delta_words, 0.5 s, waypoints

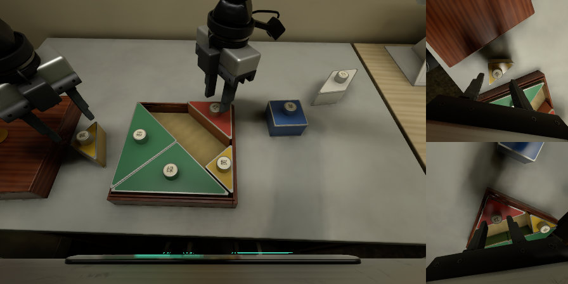R 9 297 290, -12 99 -9, 57 0 -82, 42. L -262 291 222, 0 100 0, 66 0 75, 56. Base. Head 0 58. Camera 1257, 0 85 53, 100 0 0

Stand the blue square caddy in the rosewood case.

R right 115 up 11 away 7 tipaway 5 ccw 31 tipright 4 open 14 L right 0 B500500500
